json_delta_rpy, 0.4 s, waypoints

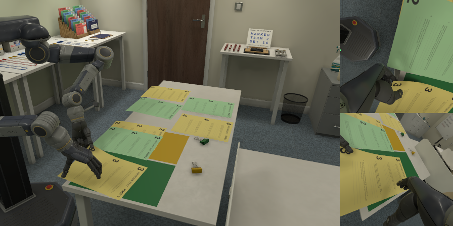R 611 53 827, -1 -15 -99, 51 85 -13, 96, tips 15 -12 123, 21 106 124, 4 106 125, -12 107 122, -28 104 102. L 449 204 787, 88 -19 -44, 43 -10 90, 5, tips 15 -31 124, 16 -58 126, 6 -44 74, -10 -40 66, -22 -39 59. Base. Camera 1366 -344 1490, -58 68 -45, 75 66 3

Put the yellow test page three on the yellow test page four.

{"right": {"position": {"x": -0.2, "y": 0.3, "z": -0.8}, "rotation": {"roll": 0.0, "pitch": 0.1, "yaw": 0.0}, "thumb": {"thumb_x": 0.0, "thumb_y": 0.0, "thumb_z": 0.1}, "index": {"index_x": 0.0, "index_y": -0.2, "index_z": 0.4}, "middle": {"middle_x": 0.0, "middle_y": 0.2, "middle_z": -0.1}, "little": {"little_x": 0.0, "little_y": 0.0, "little_z": 0.1}}, "left": {"position": {"x": -0.2, "y": -0.8, "z": -1.5}, "grip": 0.00, "thumb": {"thumb_x": 0.1, "thumb_y": -7.3, "thumb_z": 0.0}, "index": {"index_x": 1.7, "index_y": 9.0, "index_z": -0.3}, "middle": {"middle_x": -0.3, "middle_y": 0.0, "middle_z": 0.5}, "ring": {"ring_x": 0.0, "ring_y": 0.1, "ring_z": 0.0}, "little": {"little_x": 0.5, "little_y": -0.8, "little_z": -0.5}}}
